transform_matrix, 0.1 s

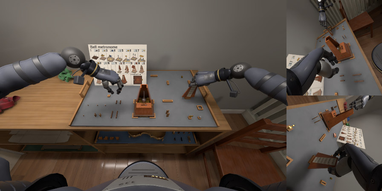R 580 -323 967, 50 0 -86, 0 100 0, 24, tips 15 19 124, 16 72 125, 7 44 69, -9 40 61, -20 39 55. L 475 147 1027, 0 0 -100, -26 97 0, 13, tips 15 -33 124, 24 -60 125, 6 -61 126, -10 -40 66, -22 -39 60. Base. Head 0 50. Camera 127 0 1410, 64 0 -77, 0 -100 0
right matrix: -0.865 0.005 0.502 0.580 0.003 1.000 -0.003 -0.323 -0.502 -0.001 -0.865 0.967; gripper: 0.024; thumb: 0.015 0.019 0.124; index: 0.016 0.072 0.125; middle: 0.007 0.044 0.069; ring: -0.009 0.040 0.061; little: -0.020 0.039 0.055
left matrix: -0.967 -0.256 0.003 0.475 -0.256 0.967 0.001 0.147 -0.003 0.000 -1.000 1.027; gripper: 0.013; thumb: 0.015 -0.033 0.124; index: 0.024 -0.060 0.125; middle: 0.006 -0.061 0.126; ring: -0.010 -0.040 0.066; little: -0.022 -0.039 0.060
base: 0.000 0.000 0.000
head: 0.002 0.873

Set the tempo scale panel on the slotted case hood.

right matrix: -0.865 0.004 0.502 0.581 0.003 1.000 -0.004 -0.324 -0.502 -0.002 -0.865 0.983; gripper: 0.010; thumb: 0.016 0.035 0.121; index: 0.017 0.057 0.122; middle: 0.007 0.044 0.067; ring: -0.010 0.040 0.059; little: -0.021 0.039 0.054
left gripper: 0.012; thumb: 0.014 -0.033 0.124; ring: -0.010 -0.041 0.065; little: -0.021 -0.039 0.059
head: 0.004 0.872
